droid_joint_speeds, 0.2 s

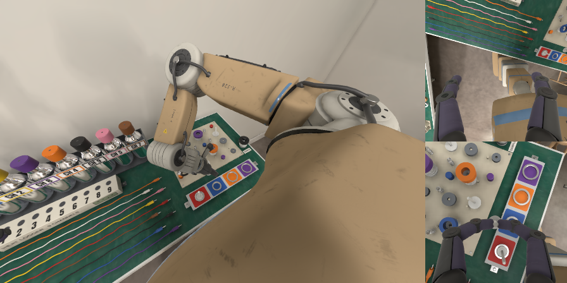R joints 94 3 -134 115 -75 -6 19, 275 -280 108, 2 -47 -88, -100 -2 -1, 3, tips 0 -11 129, 0 9 130. L joints 141 25 -98 115 -84 48 -91, 294 184 448, 0 0 -100, 0 -100 0, 126, tips 0 75 146, 0 -74 147. Torso joints 557. Base. Head -49 51. Camera 68 -57 665, 41 -48 -77, -76 -65 0

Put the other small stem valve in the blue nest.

[-0.29, -0.14, -0.15, 0.06, 0.21, 0.04, 0.86, 1.00, 0.000, 0.000, 0.000, 0.000, 0.000, 0.000, 0.00, 0.00, 0.00, 0.00, 0.00, 0.00, 0.00, 0.00, 0.000, 0.000, 0.000, 0.000, 0.000, 0.000, 0.000, 0.000, 0.000, 0.00, 0.00, 0.00]
